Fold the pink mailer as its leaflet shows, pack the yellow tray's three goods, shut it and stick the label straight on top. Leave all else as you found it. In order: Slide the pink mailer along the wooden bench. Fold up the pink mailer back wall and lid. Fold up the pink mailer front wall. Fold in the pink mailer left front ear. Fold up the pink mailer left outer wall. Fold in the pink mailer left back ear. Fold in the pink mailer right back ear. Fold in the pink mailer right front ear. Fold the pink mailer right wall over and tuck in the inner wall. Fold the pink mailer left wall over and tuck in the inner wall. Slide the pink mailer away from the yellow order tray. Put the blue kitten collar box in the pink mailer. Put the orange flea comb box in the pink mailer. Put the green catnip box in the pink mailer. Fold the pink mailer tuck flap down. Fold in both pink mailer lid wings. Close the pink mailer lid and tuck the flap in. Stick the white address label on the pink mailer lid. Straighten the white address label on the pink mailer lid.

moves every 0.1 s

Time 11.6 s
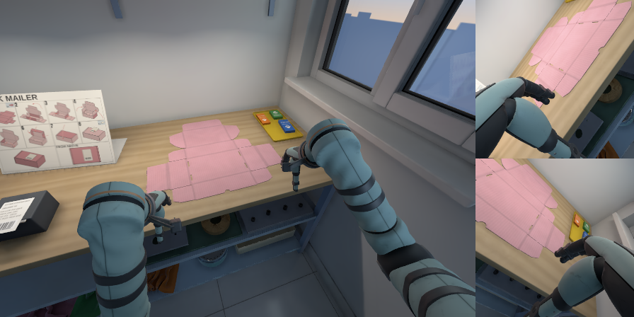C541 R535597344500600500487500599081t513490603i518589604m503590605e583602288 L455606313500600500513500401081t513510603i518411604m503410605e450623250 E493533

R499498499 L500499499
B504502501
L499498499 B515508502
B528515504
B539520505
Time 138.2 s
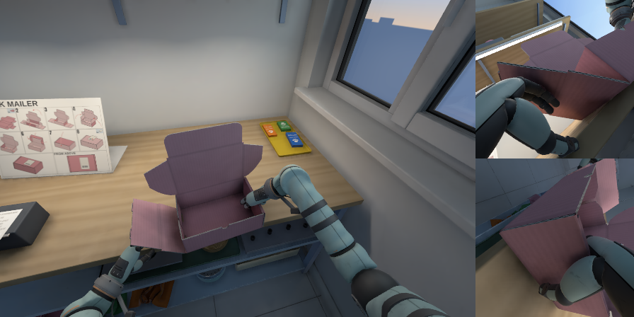C541 R512640351494591542403504478012t512526604i518550604m504552604e571615279 L438639315531555578480584449048t513491605i517430605m503431605e388611208 E493533

Rt501495500i500503501m500504500
Rt501495500i500505501
Rt501497501
Rt500497501i500505501m499504501
hold
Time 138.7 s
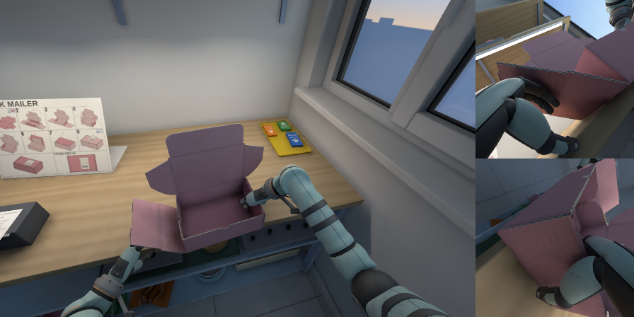C541 R512640351494591542403504478022t513521604i518555605m504556605e571615279 L438639315531555578480584449048t513491605i517430605m503431605e388611208 E493533

hold
Rm500501500
R501495499499500500500t500499500i499502500m500501500
R501478500495501500500t500498500i499503500m500503500
R500461501490502500500t500499500i500502500m500501500
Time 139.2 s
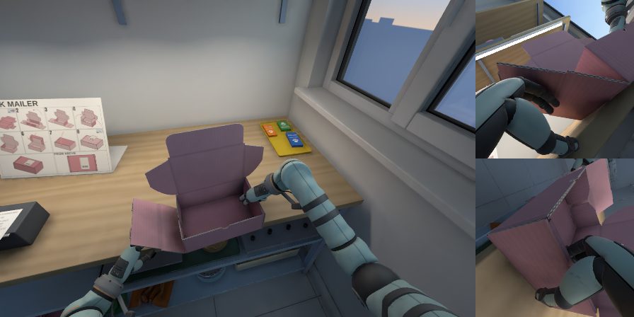C541 R512633351495593537402503479028t512519605i517560606m503560605e571613281 L438639315531555578480584449048t513491605i517430605m503431605e388611208 E493533

R500453502488502501500t500496500i500505500m500504500
R498455501487502501500t500498500i500501500m500501500
R481474500486502499500t500494500i500506500m500506500
R464496500486501498500t500499500i500501500m500501500e468483520
R465515501487501498500t501494500i500506500m500506500e464491512
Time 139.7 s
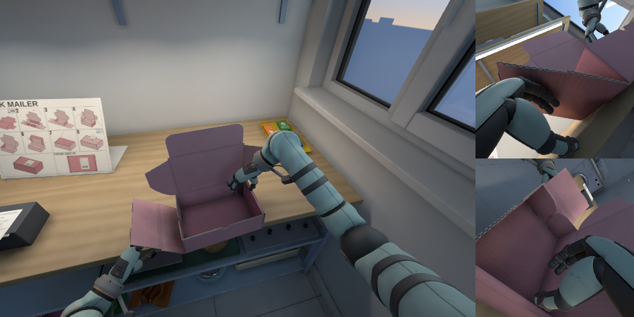C541 R502621351497599512402500482037t512515605i518564606m503564605e566600295 L438639315531555578480584449048t513491605i517430605m503431605e388611208 E493533

R476527502489501498500t501499500i500501500m500501500
R487531503491500499500t500493500i500506500m500506500
R495530504492500499500t500499500i500501500m500501500
R498526504492500499500t500493500i500506500m500506500
R499522503493500499500t500498500i500502500m500502500
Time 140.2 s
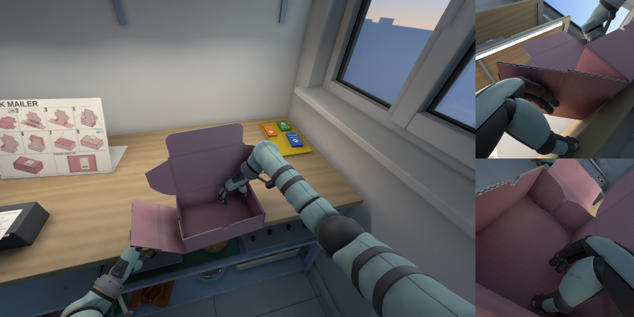C541 R496638353500600493402499482048t513509605i518570606m503570605e553596298 L438639315531555578480584449048t513491605i517430605m503431605e388611208 E493533

R500518502495500499500t500493500i500507500m500507500
R501514501
R501511499500500499500
R502511498500501499500
R503512499t500498499i500500499m500506501
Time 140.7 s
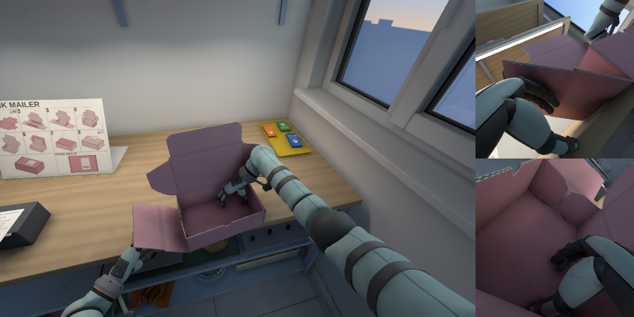C540 R495642355501600491402500483056t512504605i518575606m503571604e548593301 L438639316531554578480584449048t513491605i517430605m503431605e388611210 E493533

Rt501498500m500507502
Rm500508502
Rt501498500m500509502
R503511499m499510502
R503509499t501497500m499511503
R503506499m499512503
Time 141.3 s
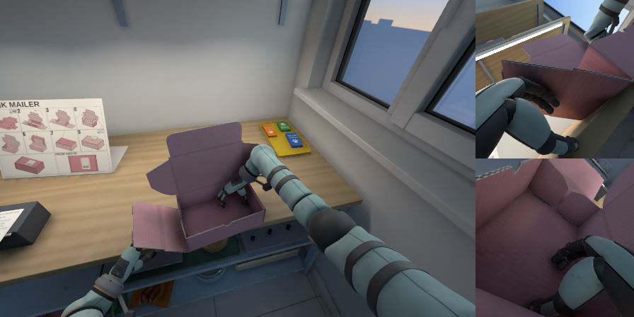C540 R496642355501600491402500483056t513504604i518575605m504572604e548593301 L438639316531555578480584449048t513491605i517430605m503431605e388611210 E493533

R503506498498503500500m498513503
R502506497499505500500t501497500
R501506497499506499500m498513502
R501506497499507499500m498513502
R501507497499507498500m498512502
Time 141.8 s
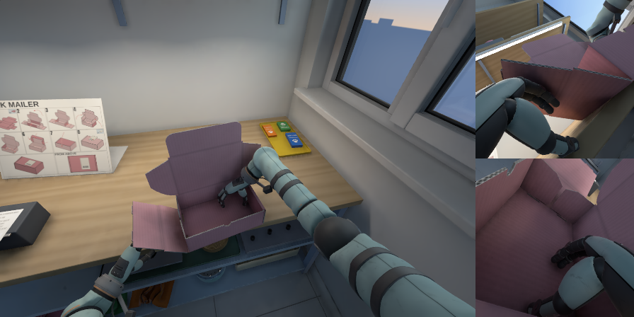C540 R496642354499600490400498493063t513501604i518575605m504578605e551597299 L438639316531555578480584449048t513491605i517430605m503431605e388611209 E493533

R500507498499507498500
R501508499497504498500
R501509499494501497500t500501500m498506501
R501511499493501497500t500505500i500498500m499501500
R501512499494501497500t500509500i500495500m499497500
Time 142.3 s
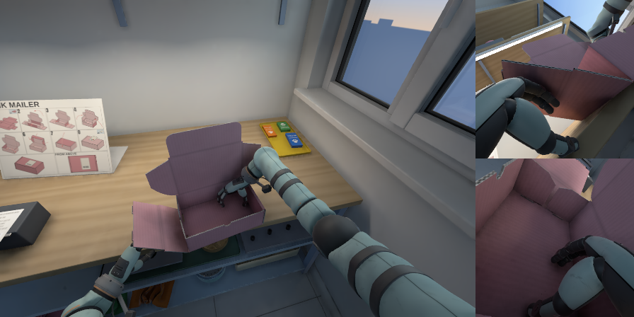C540 R495642354498599485400497497065t513501604i518575605m504581605e550596300 L438639316531555578480584449048t513491605i517430605m503431605e388611210 E493533

R501512499496500497500t500514500i500493500m500495500
Rt500512501i500496501
Rt500510501i500500501
Rt500508501i500503501m499496502
R502511498498500499500t500506501i500503500
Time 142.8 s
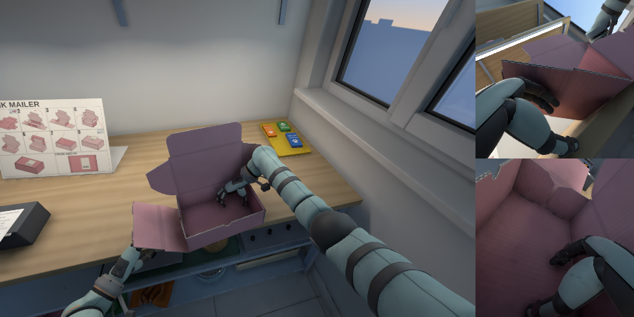C540 R495642355499598482400499497063t513500604i518571606m505580603e549594301 L438639316531554578480584449048t513491605i517430605m503431605e388611210 E493533

R502511498495500499500t499507500
R503511499492500499500t500511501i500499500m499496502
R503511500491500499500t500516500i500495500m499494502
R503510498492500498500
R503510496494500498500e481477506
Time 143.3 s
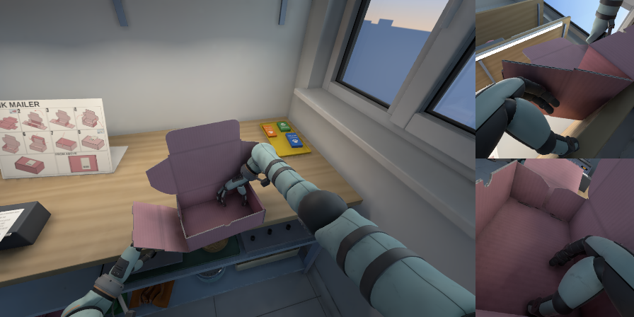C540 R495642355499596472400498498059t514503604i518569606m505580603e541583305 L438639316531554578480584449048t513491605i517430605m503431605e388611210 E493533

Rt499509500i500501500m498495502e489489502
Rt498506501i500503500
Rt498503501i500504500
Rt498502500i500504499 L502499500500499500500
Rt498501500 L506500497499494501500
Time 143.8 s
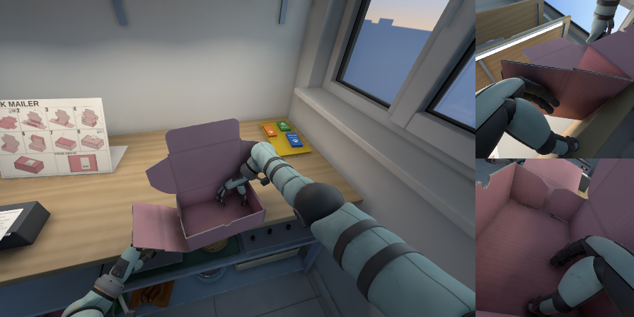C540 R495642355499595470400498498059t515505605i518572606m505580603e538578306 L439639316530555578481584449048t513491605i517430605m503431605e389612209 E493533

L509499495499490501500
Rt498501500i500502500 L509494495498494501500
L509489497497502502500
Rm499497502 L509485500497509502500
Rt499500500 L509482503497514501500
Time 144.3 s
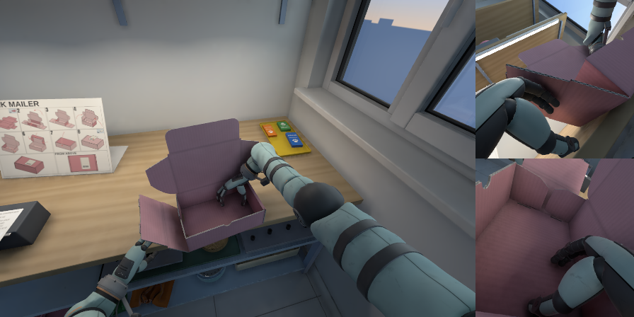C540 R495642355499595470400498498060t514504605i518574605m505580603e538578306 L443635314527559576479581445048t513491605i517430605m503431605e398618202 E493533

L509482504497515501500
L510482506497515501500
Rt498500500i500501500 L511483508498516501500
L511484510498516501500
L511485511498516501500
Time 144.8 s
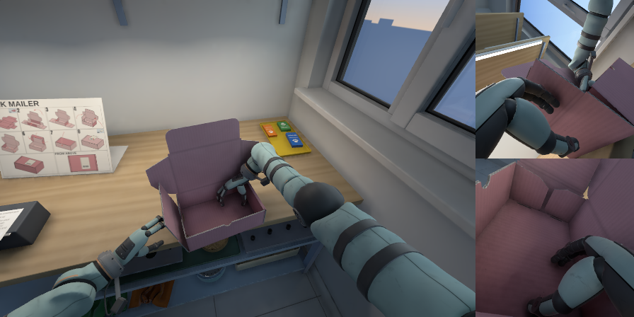C540 R495642355499595470400498498061t515504605i518575605m505579603e538578306 L450626317549563561461578451048t513491605i517431605m503431605e377598222 E493533

L510486510498515502500i501499501
L505491506498509502500
hold
L502499500500501500500
hold
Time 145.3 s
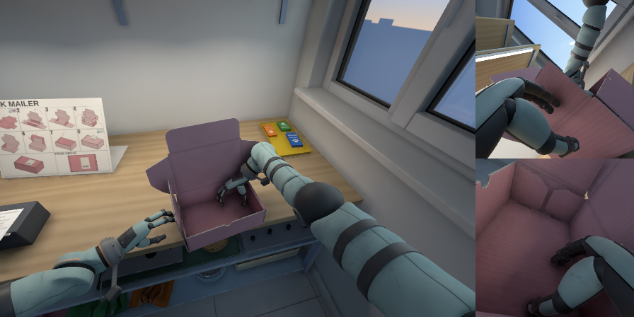C540 R495642355499595470400498498061t515504605i518575605m505579603e538578306 L451623319554564554454577454048t513491605i518431606m503431605e372585235 E493533

Li500499499
hold
hold
L502499501
L503499502
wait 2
L501499500
hold
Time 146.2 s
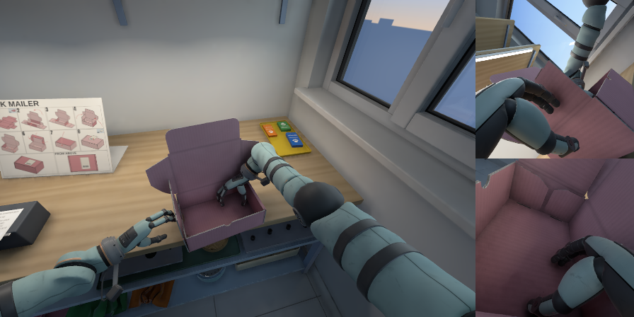C540 R495642355499595470400498498061t515504605i518575605m505579603e538578306 L452623319554564554454577455048t513491605i518431605m503431605e372586236 E493533

L504500505502503498500i500498500
L508501512506508495500
L511502516507512494500
L512502518505515496500
L512502517501515501500
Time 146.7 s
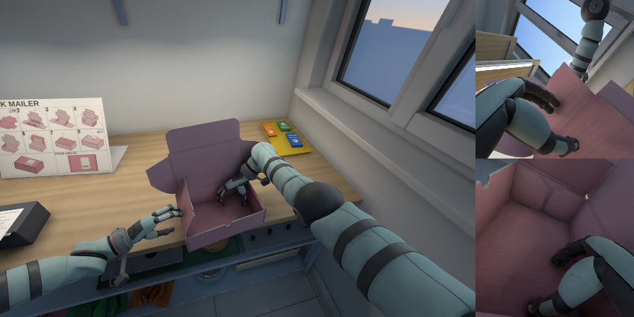C540 R495642355499595470400498498061t515504605i518575605m505579603e538578306 L455623324566556551455583468048t513491605i518431605m503431605e376583249 E493533

L512503515497513507500
L511502512494509512500
L508501508492505515500
L506500506491503517500i500501500m500499500
L506500505491503517500
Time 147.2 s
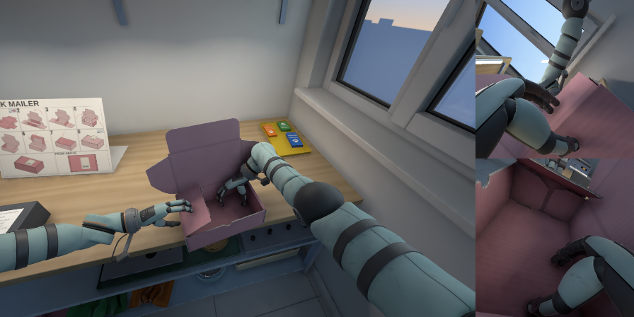C540 R495642355499595470400498498061t515504604i518575605m505579603e538578306 L460625329561573532434569470049t513491605i518429605m503431605e379570263 E493533

L506500505491503517500m500499500
L507500505491503517500
L506501506491502517500m500499501
L505502505492501518500
L505503504492500518500
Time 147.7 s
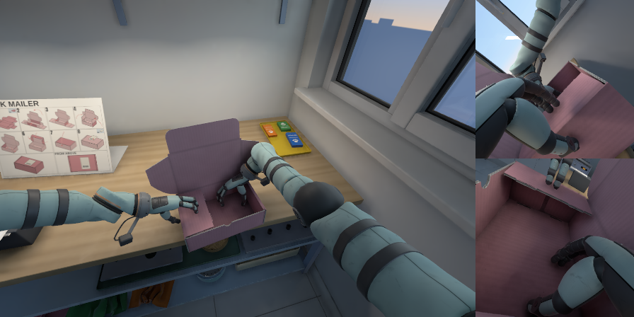C540 R495642355499595470400498498061t515504604i518575605m505579603e538578306 L461626331535592517415539464049t513491605i518430605m503429605e387550276 E493533

L505504504492500517500
L504505504493500517500m500501500
L503507504495498517500
L502509503497497515500
L502510502499498513500
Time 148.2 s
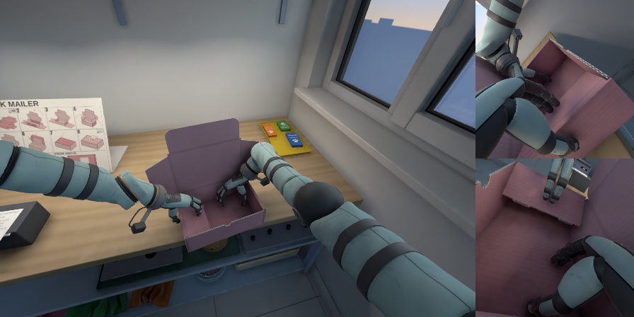C541 R495642355499595470400498498061t515504604i518575605m505579603e538578306 L462629333508599507409511460049t513491605i518430605m503429605e404534286 E493533

L501512502503498511500m500502500
L500515501506499508500
L499513500507500505500i500501500m500501500
L498507500505500503500t500493499i500505500m500502500
L498502500503500502500
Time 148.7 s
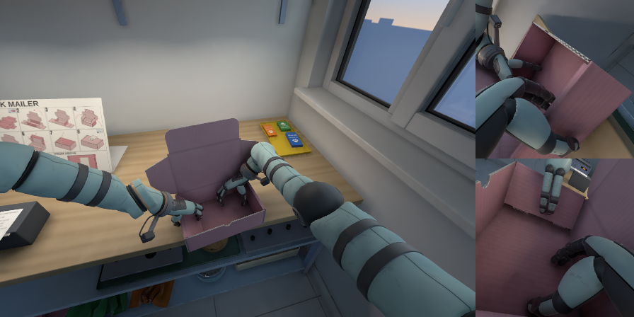C541 R495642355499595470400498498061t515504605i518575605m506579603e538578306 L461636333493599516409500458047t513490605i518430605m504431605e407537288 E493533

L498501500502500501500t500493499i500506500m500502499
L498501500502500501500t500495500i499507500m500503500
L498500499503500501500m500504500
L497500499503500501500t500496500i499506500
L497501500502500501500t500496500i500507500m500503500
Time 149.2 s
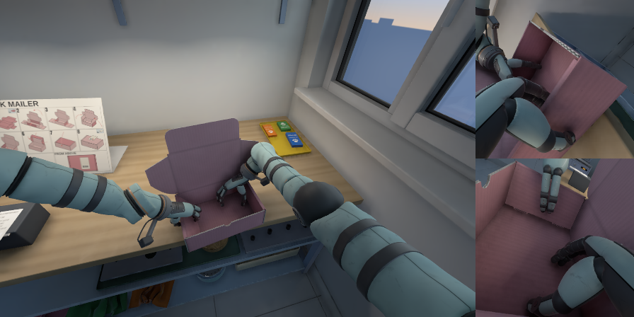C541 R495642355499595470400498498060t515504605i518575605m506579603e538578306 L459636333491597521409500458036t513483604i517434605m504434605e403538287 E493533

L498501500502500501500t500496499i500507499m500503499
L498501499503500502500t500496499m500504499
L497501499i500507499
L497500500502500501500t500498500
L498500500503500501500t500498500m500502500
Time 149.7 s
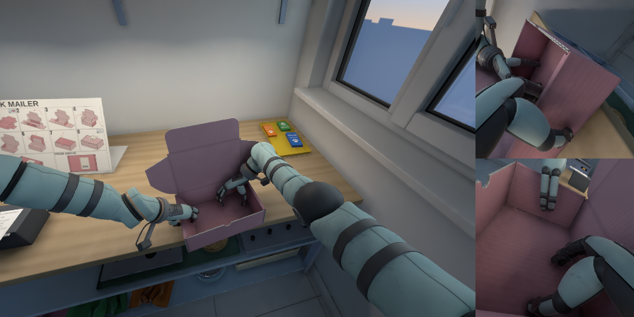C541 R495642355499595470400498498060t515504605i518575605m506579603e538578306 L458637332488596525409500458027t513478603i518438605m504438604e401540286 E493533

L498500500503500501500t500497500i500506499m500503500
L498501500503500501500t500495499i500507499m500503500
L499503502503500502500t500495499i499509499m500504500
L499503502503500502500t500495499
Lt500494498i499510498m500504499
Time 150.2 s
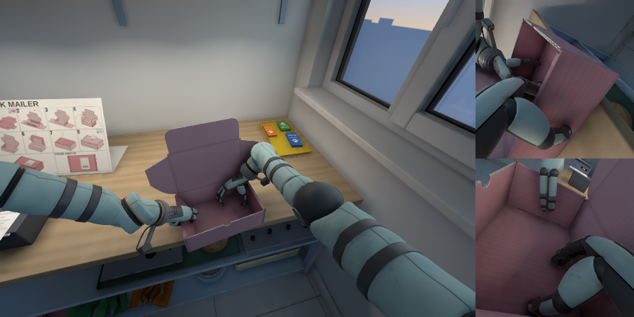C541 R495642355499595470400498498060t515504605i518575605m505580603e538578306 L457637333486594530409500458023t513475603i518440605m504440605e399542285 E493533

Lt500492498m500504499
Li500510498
Lt501491497i500511497m500504499
L498501501500500499500t501490497
L498499501501500496500t501489497i499512497m500505499
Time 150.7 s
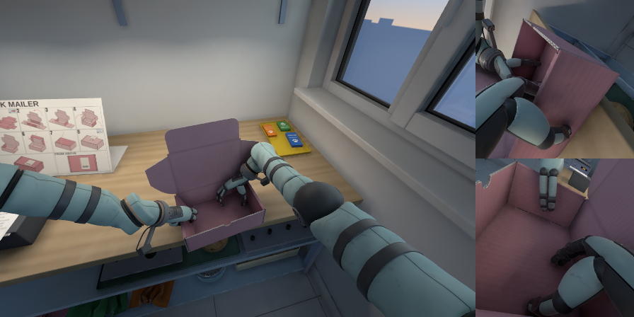C540 R495642355499595470400498498060t515505605i518575605m505580603e538578306 L457637333486594532409501458021t513474603i518441605m504441605e398543285 E493533

L497497501502499495500t501488496
L497496500503499494500t501486496i499514497m500507499
L497496500502500495500t501485495i499515496m500508498
Lt501484495i499516496
L499497501t500484494i499517495m500509497
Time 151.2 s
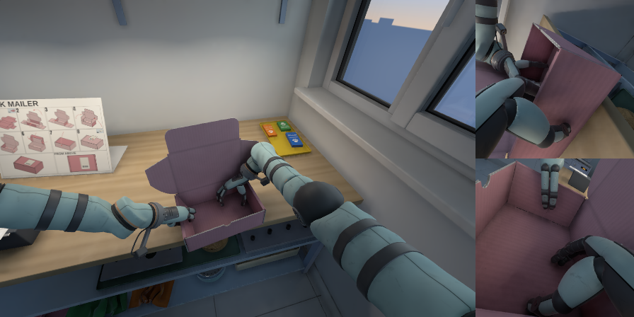C541 R495642355499595470400498497060t516504605i518575605m506580603e538578306 L457636332494594535410510458019t514472603i518441605m504441605e392548280 E493533

L499497501t500484494i500518495m500510497
Lt501482493
Lt501481492i499518494m500510496
Lt501480491i499519493
L500498501500500501500
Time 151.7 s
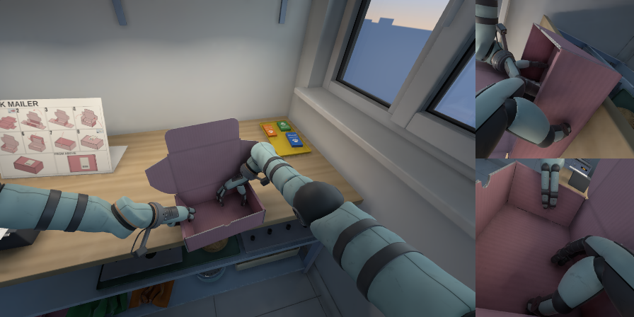C541 R495642355499595470400498498060t516504605i518575605m506580603e538578306 L457636332494594535410510458018t514472603i518442605m503442605e392548280 E493533

L502499502500499504500t501479490i499520493m501510496
L504499502500499507500t501476489i498521493m501512496
L506500503499500508500t501475488
L505502503499500506500
L504505502501500503500t501475489i500514495m500505498
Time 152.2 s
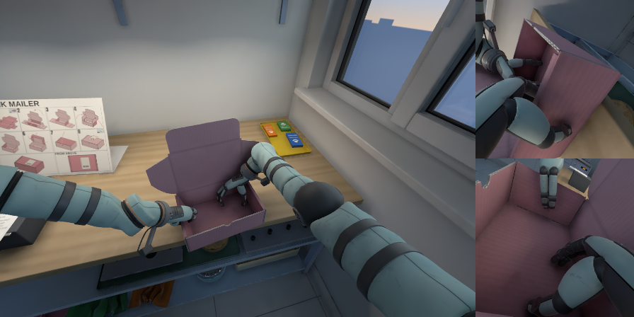C540 R495642355499595470400498498061t515504604i518575605m505579603e538578306 L458637333485593534410501457013t514474603i517449604m504448603e399543285 E493533

L504509502502500502500t500487495i500506498m500501499
L504512502t500499500i500498500m500499500
L503512502501500501500t500497500i501498501m500497502
L501507501t502490499i501501500m500499502
L500502500t503479494i500509498m500503500
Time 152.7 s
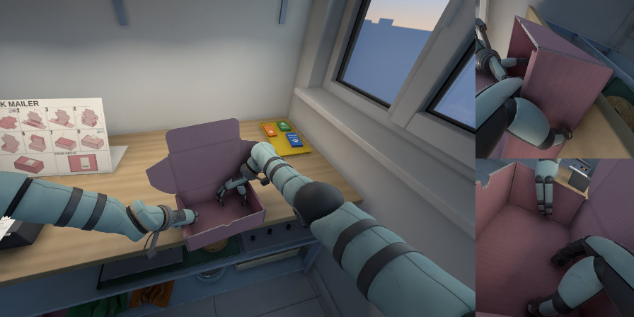C541 R495642355499595470400498498061t515504605i518575605m505579603e538578306 L458640333483591537410500457018t512477604i518446605m504446605e399547285 E493533

L500501500t505469487i499518493m500509496
Lt506465482i499522490m500512494
L500501500i499522490
L501500500t506466482m500509496
L501500500i500514493m500505498
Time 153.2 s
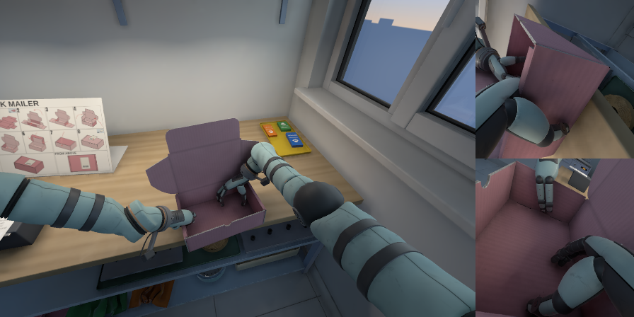C541 R495642355499595470400498498061t515504605i518575605m505579603e538578306 L457640333482591536410499457004t512471603i518455602m504454601e399547285 E493533

Li499512494m500504499
Lt505469483
L502500499500501498500
L501499499501501496500
L500497500503501494500
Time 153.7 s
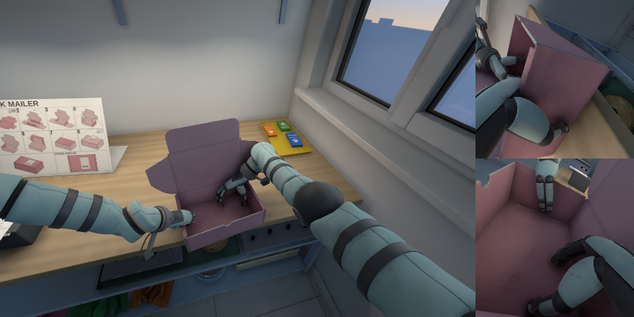C541 R495642355499595470400498498061t515504605i518575605m506579603e538578306 L457640333483592537410501457004t512470603i517454603m503453603e397548284 E493533

L500496500503501494500
L500496500503501494500
L499495500504501494500
L499495500504501495500i499514493m501506496
Lt506467482i499517492m501510496
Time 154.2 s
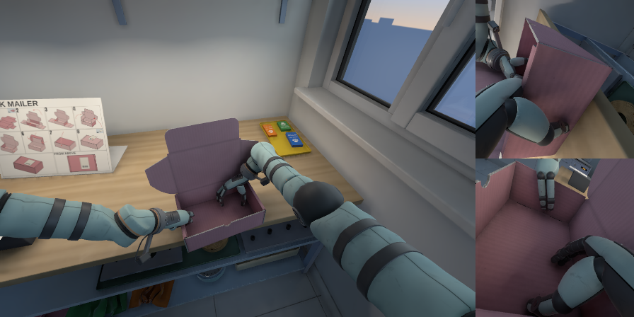C541 R495642354499595470400498497060t516504605i518575605m506579603e538577306 L456639332490591540410510456004t513469603i517454603m504452603e391553279 E493533

hold
hold
hold
R503502495e511519495 Lt503472486i498514493m499509495
R503494495 Lt502476489i498512495m499507496
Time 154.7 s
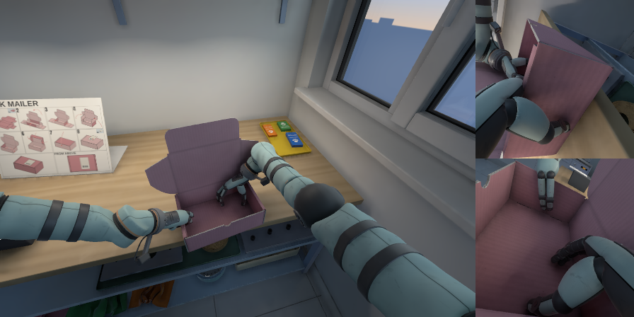C541 R495642354499595470400499497061t514504605i518575605m506580604e540581305 L456639332491591541410511457004t514469604i518454604m505452604e391553278 E493533

R503487495t499499500m498495501 Lt502478491i499510496m499506497
R503482496501501499500t500502500i500498500m499497501 Lt503479491i502508497m500505497
R504480495505506499500t500501500i500499500m499500500 Lt503481492i501507497
R506481493509511498500t500506500i500496500m500499500 Lt503482493m500504498
R508482492511512498500t500502500i500498500m500498500 Lt502483493
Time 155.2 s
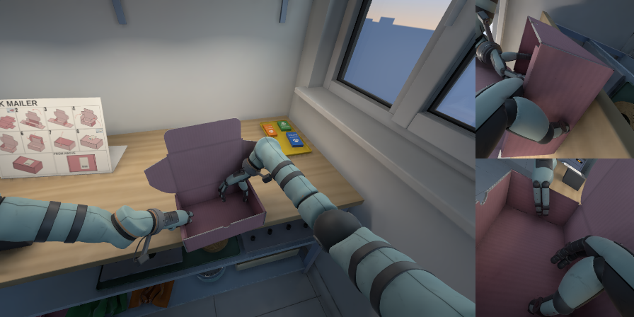C541 R497633352500597477400501506057t513505605i518574605m503576605e553595299 L456639332492591541410512458005t513469604i517453604m504451604e390553277 E493533

R507483493511512499500t500504500i500495500m500495500 Lt503484494i500506498
R506483494510511499500t500503500i500496500m500495500
R506484495510509499500t500504500i500495500m500495500
R506485495509505499500t500504500i500496500m500495500 Lt503484494
R507486496508500499500t500504500i500495500m500495500
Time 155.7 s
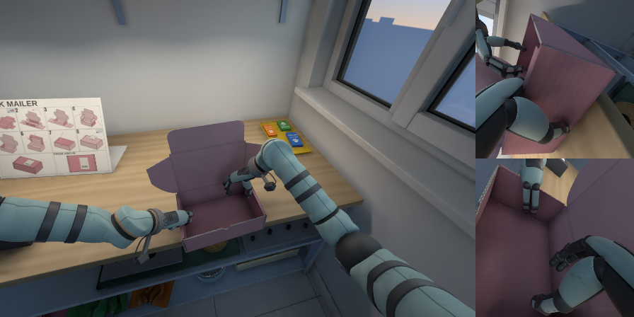C541 R500625350500600497403500524045t513511605i518567605m503570605e564603292 L456639332492591541410512458005t512470604i518453604m503451604e390553277 E493533

R508487499507494500500t500504500i500495500m500495500 Lt503485494
R508488500506489500500t500504500i500495500m500495500
R508489501506486499500t500504500m500495500
R509491502505484499500t499504500m500495500
R510493502504484500500t500503500i500497500m500499500
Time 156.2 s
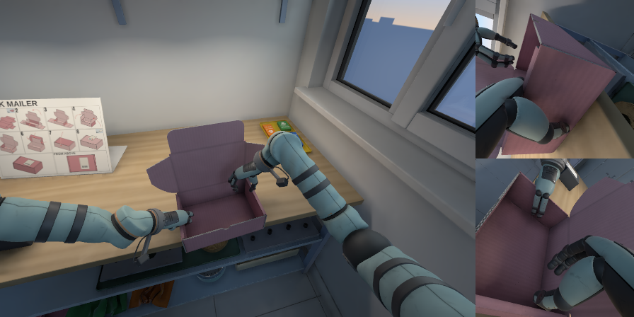C541 R504619351500600509400499506034t513515605i518561605m503563605e567601294 L456639332492591541410512458005t512470604i518453604m503451604e390554277 E493533

R510495503505484501500t500509498i500493499m500497499
R510497504505483501500t500502500i500499500m500499500
R511499504505483500500t500499500i500502500
R512500504505484500500
R511502503505485501500t500501500i500499500m500498500
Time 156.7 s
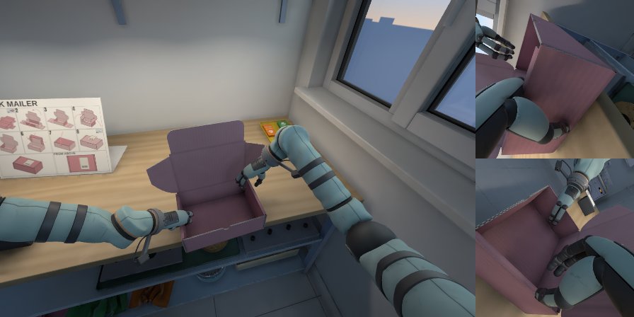C541 R510618354494598518404499471029t513519604i518560605m504561605e569597296 L456639332492591541410512458005t512470604i518453604m503451604e390554277 E493533

R507512501505491501500t500504500i500497500m500499500
R502522500506497501500t500502500i500498500m500498500e494515490
R500526499506500502500m500499500e493519487
R500526498506501502500t500504499i500497499m500497499e495517486
R501527499506500502500t500501500i500498500m500498500e496515487
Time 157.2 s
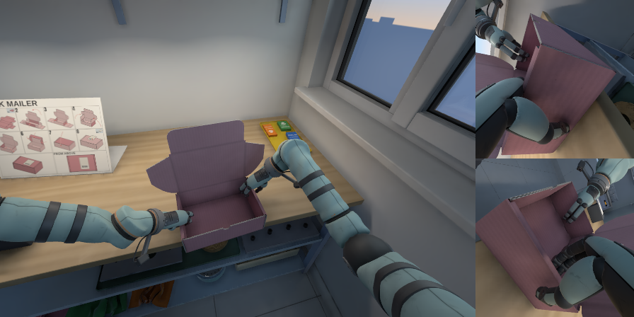C541 R511630355489596527407500464024t513521604i518557605m504558605e567604291 L456639332492591541410512458005t512470604i518453604m503451604e390554277 E493533

R500525499505500502500t500502500i500499500m500499500e495513488
R500515498t500507499i500496500m500498500
Rt500499500i500501500m499500500
R501498499501500500500t500505499i500497499m500498499
Rt500499501i500499501m500498501 Li499505498m501506497
